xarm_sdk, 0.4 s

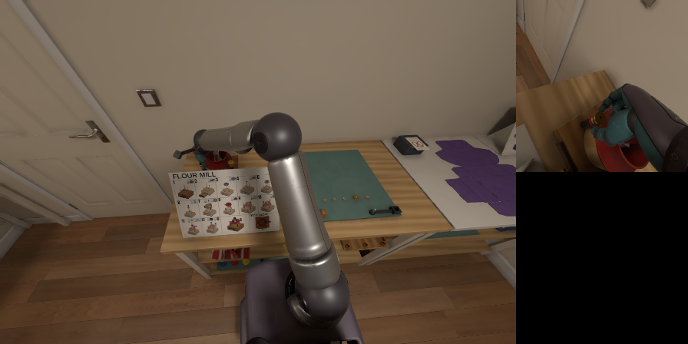R 603 371 158, -1 0 -100, 86 51 -1, 17, tips 14 25 125, 16 70 125, 6 45 69, -10 42 62, -22 41 56. Base. Camera 20 150 758, 65 -5 -76, -8 -100 0
arm.set_servo_cartesian([603.2, 371.3, 158.4, -179.5, -0.3, 120.7])
arm.set_gripper_position(155)
arm.move_thumb(14.1, 25.1, 124.6)
arm.move_index(16.3, 70.1, 125.5)
arm.move_middle(6.4, 45.0, 69.3)
arm.move_ring(-10.2, 41.6, 61.6)
arm.move_little(-21.5, 40.8, 55.6)
base.move(0.0, 0.0, 0.0)

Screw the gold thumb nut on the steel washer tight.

arm.set_servo_cartesian([603.5, 371.1, 158.7, -179.6, -0.3, 120.6])
arm.set_gripper_position(14)
arm.move_thumb(0.5, 37.4, 124.4)
arm.move_index(30.2, 57.8, 124.6)
arm.move_middle(6.4, 44.9, 68.4)
arm.move_ring(-10.3, 41.5, 60.9)
arm.move_little(-21.5, 40.8, 55.2)
base.move(0.0, -0.1, 0.0)
